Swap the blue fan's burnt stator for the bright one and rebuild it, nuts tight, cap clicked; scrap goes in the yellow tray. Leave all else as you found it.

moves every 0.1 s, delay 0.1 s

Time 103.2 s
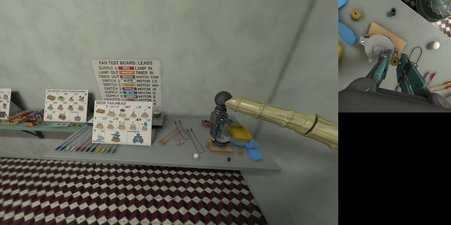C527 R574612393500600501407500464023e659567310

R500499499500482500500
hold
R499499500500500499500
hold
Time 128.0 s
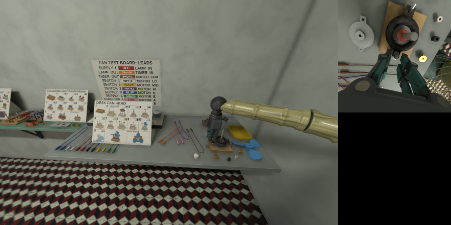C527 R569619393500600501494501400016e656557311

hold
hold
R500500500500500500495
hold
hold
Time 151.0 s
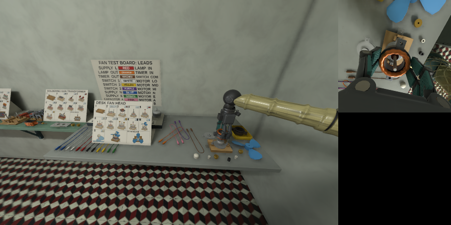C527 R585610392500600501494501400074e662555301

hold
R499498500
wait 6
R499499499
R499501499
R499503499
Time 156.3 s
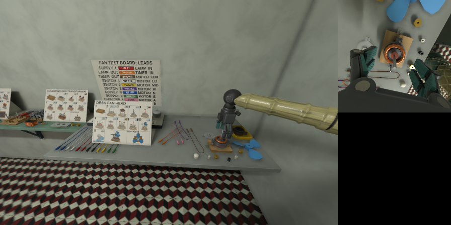C527 R585606392500600501494501400092e662552300

R499470499500500500460
R495472496499500500460
R489474492499500500460
R479485483500500500460
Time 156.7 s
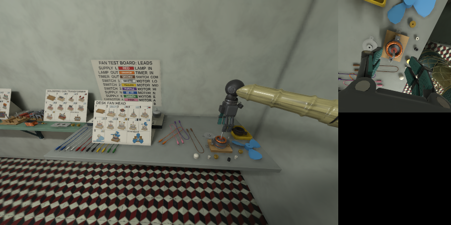C527 R583594390500600500494500400048e661548300

R469497475500500500478
R465511472
R465521473e498503505
R468530474500500500500e498508507
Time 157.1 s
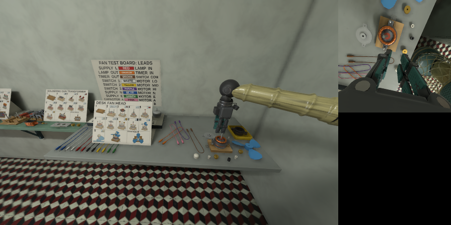C527 R569597379500600501494501400026e660547301

R471536476e498510508
R476541481
R480543485
R487541489
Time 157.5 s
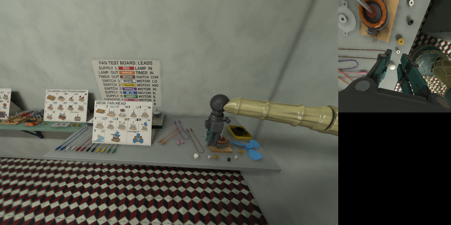C527 R559614371500600501494501400026e658551305

R492536493
R496528496e499512505
R498519498e500511503
R499512499
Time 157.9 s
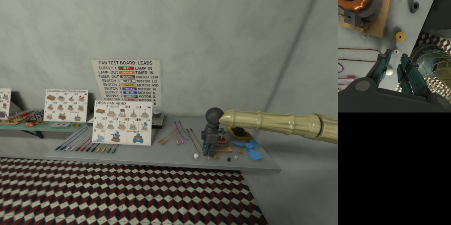C527 R556626369500600501494501400026e658555307

R499507500
hold
R500501500
hold
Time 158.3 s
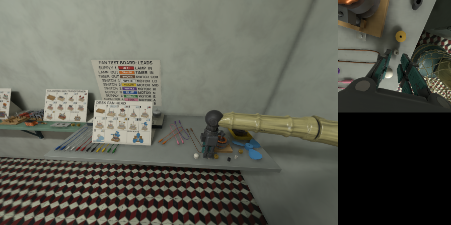C527 R556628369500600501494501400026e658556307

hold
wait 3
R499503500
R499506500
R500510499
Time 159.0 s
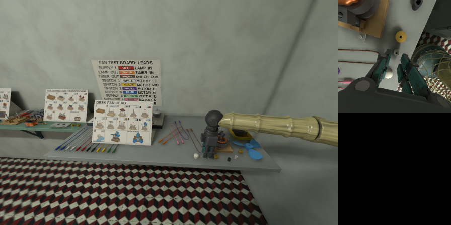C527 R556629369500600501494501400026e658557308

R500511499
R500510500
R499506501
hold
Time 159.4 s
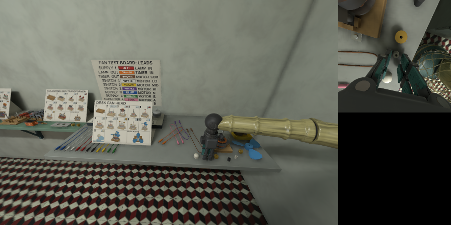C527 R556634369500600501494501400026e658558308

hold
R500500499500500500483
hold
hold
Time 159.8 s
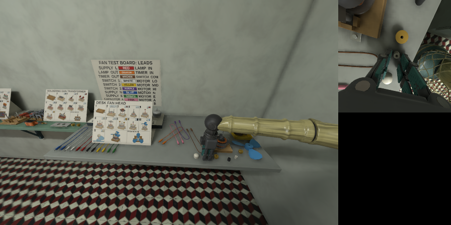C527 R556634369500600501494501400013e658558308

hold
hold
R499499500500500500495
hold
hold
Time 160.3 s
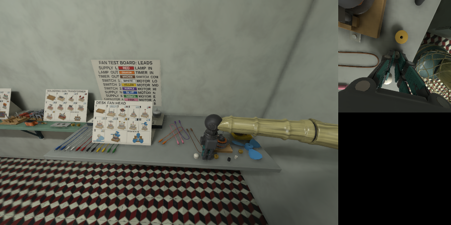C527 R556634369500600501494501400013e658558308

R500500500
hold
R500496500
R500490501
R502481505
R505472510
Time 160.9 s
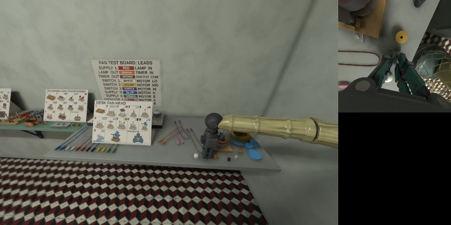C527 R556631369500600501494501400013e658557308

R509465518e498491499
R513461525
R515461530
R516464532
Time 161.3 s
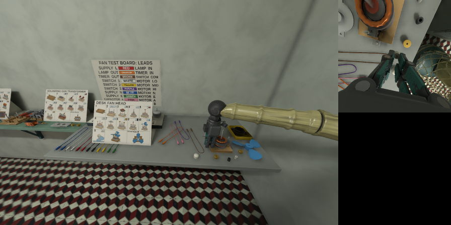C527 R562614380499600500494500400013e657552307

R516472532500500499500
R514482529
R511496521
R507507513e499507504
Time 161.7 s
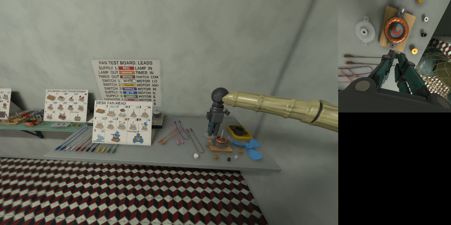C527 R568606392500600500494500400013e655549309

R503511506
R500509502
hold
hold
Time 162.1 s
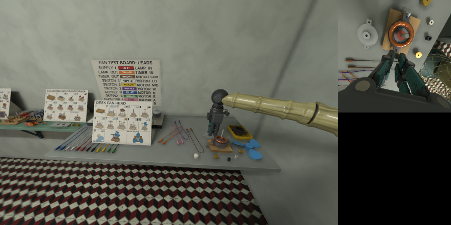C527 R569610393500600500494500400013e654551310

hold
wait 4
R500501500
R500502500
R500504500
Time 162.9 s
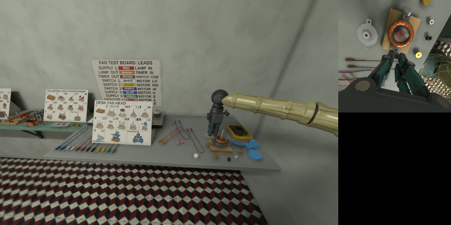C527 R569610393500600500494500400013e655551310

R500505500
R500505499
R500505499
R500506500
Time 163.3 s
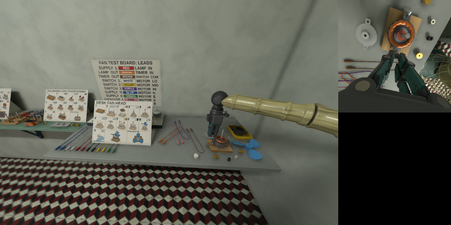C527 R569612393500600500494500400013e655552310

R500506500
R500506500
R499505500
R499505500
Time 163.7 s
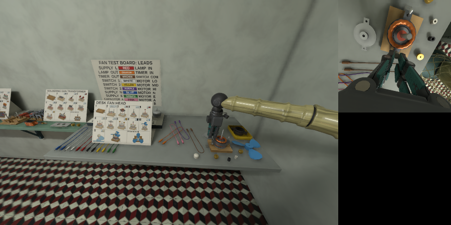C527 R569615393500600500494500400013e655553310

R499505500
R500506500
R500506500
R500505499
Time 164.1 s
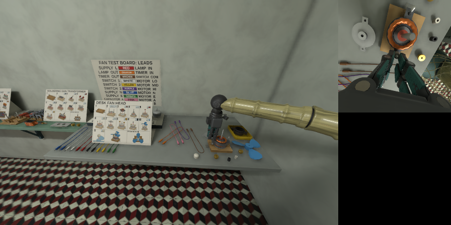C527 R569617393500600500494500400013e655554310

R499504499
R499504500
R499504500
hold
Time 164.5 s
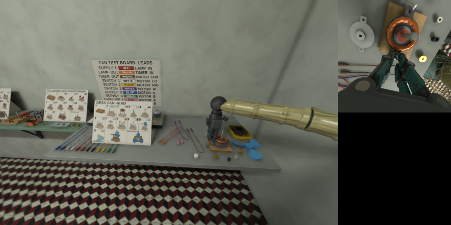C527 R569619393500600500494501400013e655554311

hold
R500501500500500500513
hold
hold
hold
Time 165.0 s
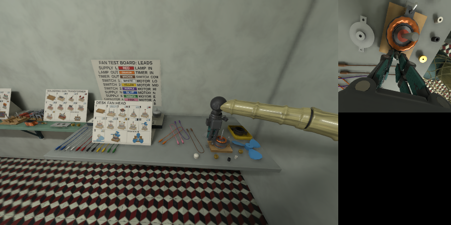C527 R569620393500600500494500400026e655554310

R499498500
R499494500
R499487500
R499478499
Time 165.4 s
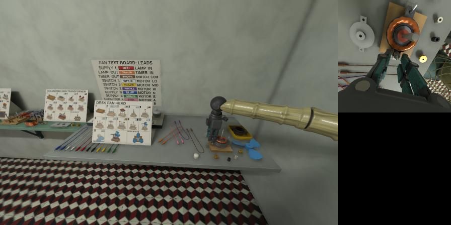C527 R569618393500600500494501400026e655553310

R500470499500499500500e500492497
R502465498500493500500e502493495
R506462494500486500500
R513462487500478500500
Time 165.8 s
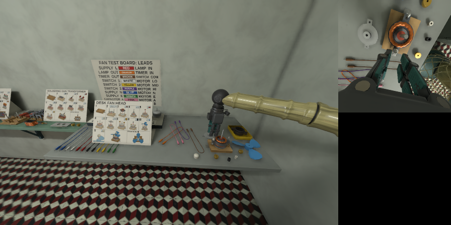C527 R570607393500600501499501400026e655551309

R522467479500472500500
R530481472500470500500
R536498468499469500500
R536512469499469499500
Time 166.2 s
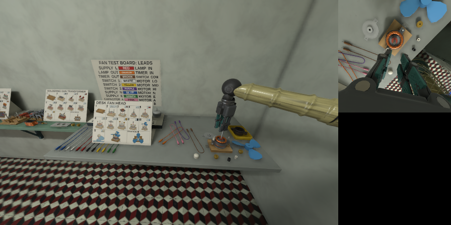C527 R579594385500600502536502407026e662549299

R533522470499469499500e525526466
R529532473499469500500
R527537477499469500500
R522541481500469500500
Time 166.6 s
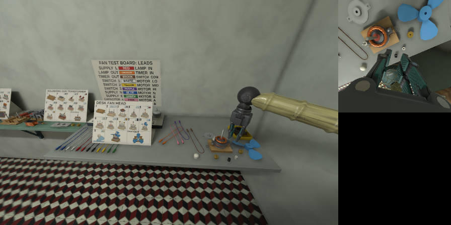C527 R594605371499600501578501437026e675562281

R516541484500470500500
R511538489500470499500
R506532494500469499500
R502524497500469500500
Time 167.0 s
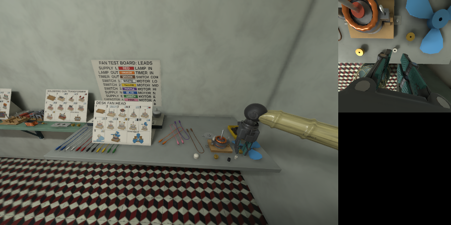C527 R601622365500600501598500478026e678569273

R501517499500471500500
R500510499500476500500
R499506500500483500500
R499502500500492500500
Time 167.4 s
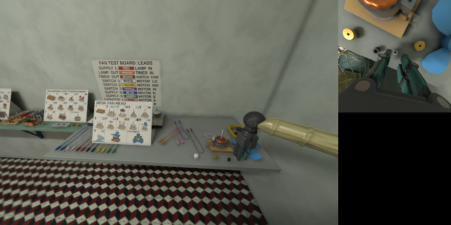C527 R602629365500600501599500517026e679570273

hold
hold
hold
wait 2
R499506500
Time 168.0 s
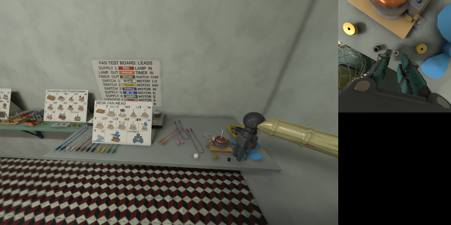C527 R602629365500600501598500521026e679570273

R499513499e500507501
R499513499
R500509500500499500500
R500504500
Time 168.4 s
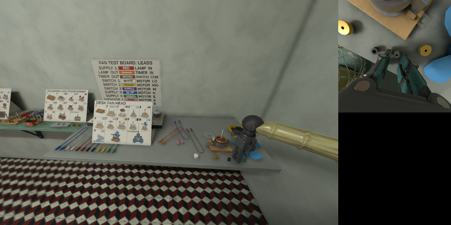C527 R601633364500600501598500521026e679572273

hold
hold
R499499500500500500483
R499499500
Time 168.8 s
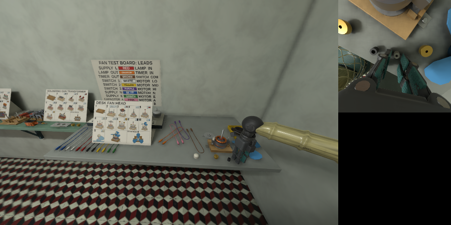C527 R602634364500600501598500522025e679572273

hold
hold
hold
R500500500500500500495
hold
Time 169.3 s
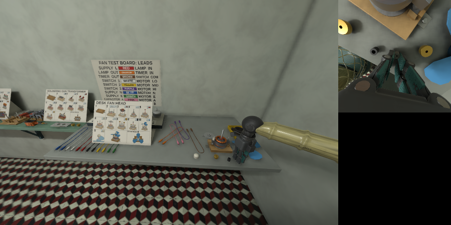C527 R602634365500600501598500522013e679572273

hold
hold
R499496500
R499490500500499499500
R499480502500491499500
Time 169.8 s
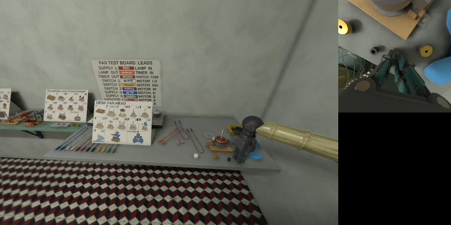C527 R602634365500600501598500522013e679572273

R499471506500482500500
R498464515500470500500
R498461524500461500500
R498462533500458500500
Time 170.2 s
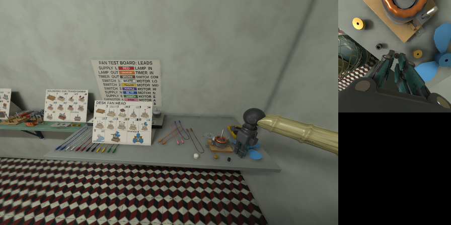C527 R601620369500600501585500553013e677567278

R498466537500457500500e485486530
R498474538500457499500e485490530
R498484535500458499500e486493527
R499496527501465500500
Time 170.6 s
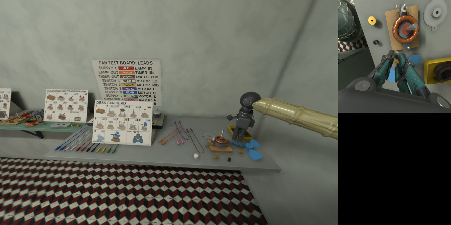C527 R601608383500600500543500590013e672563287

R499505518501475500500
R500509509501487499500
R499507503
R499504500
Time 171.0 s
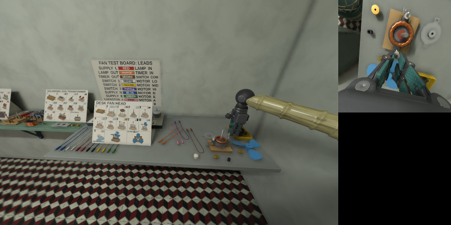C527 R601609391500600500506499600013e668562293

R499501499
hold
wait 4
R500500500
R500502500500500501500
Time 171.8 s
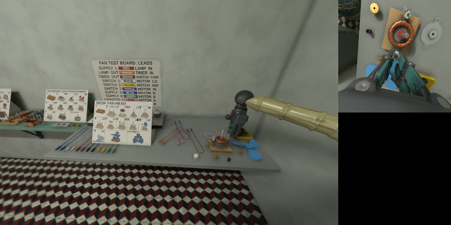C527 R601610391500600501506499600013e669562293

R500503500
R499504499
R499505499
R499506500
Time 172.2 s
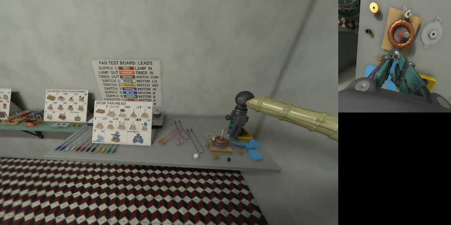C527 R601612391499600501506499600013e669563293

R500506500
R500506500
R499505500
R499505500
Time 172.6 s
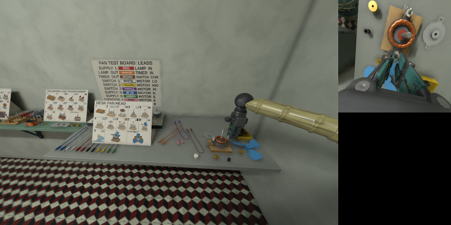C527 R601614391499600501506499600013e669564293

R499505499
R500505499
R500505500
R499505500
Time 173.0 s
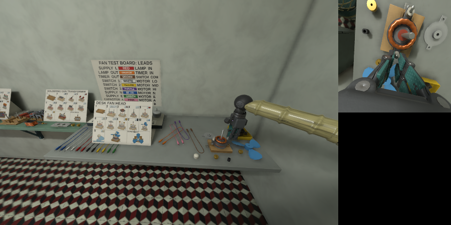C527 R601617391499600501506499600013e669565293

R499505500
R500505500
R500504500
R499503500
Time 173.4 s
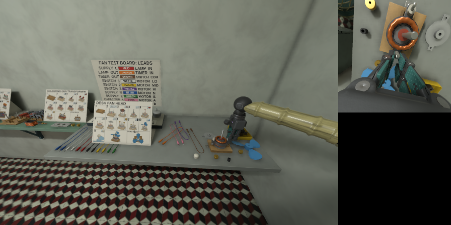C527 R601619391499600501506499600013e669565293

hold
hold
R499500500
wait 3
R500500500500500500513
hold
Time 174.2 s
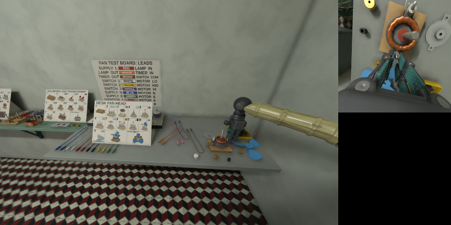C527 R601619392499600501506499600013e669565293

hold
hold
R499498500
R499494499
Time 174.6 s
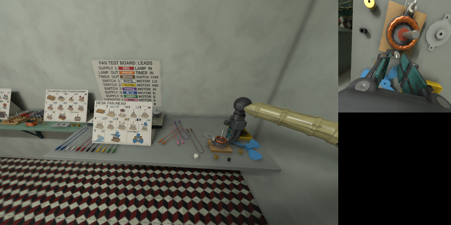C527 R601619392499600501506499600026e669565293

R499487499
R499478499
R499469500500500499512
R498461502
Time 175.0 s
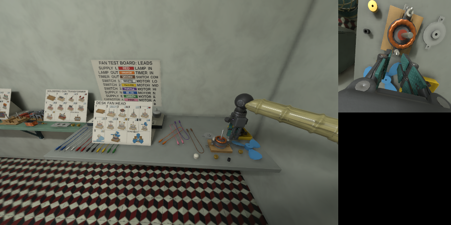C527 R601611391500600501506499600026e669562293

R495457505
R489458512
R483467521e482486524
R476489530
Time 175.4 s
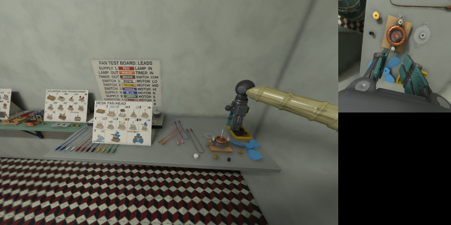C527 R598595395500600501506499600038e666556296

R473511536
R472527537
R474537534
R477544529
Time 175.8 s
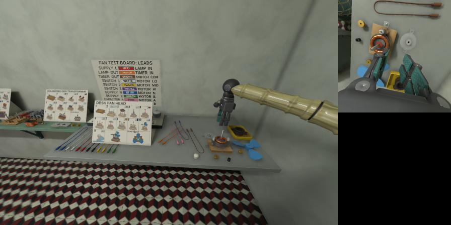C527 R586603412500600500506500600038e653555313

R480547525
R484547521e487518519
R488543515e491518514
R492534509e495516509
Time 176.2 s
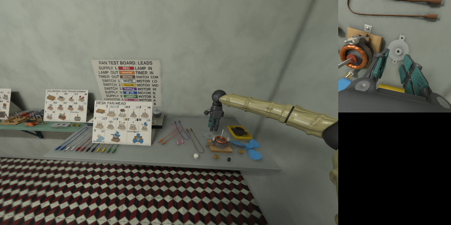C527 R579622421500600500506500600038e646562322

R496524504
R498514501
R499508500
hold
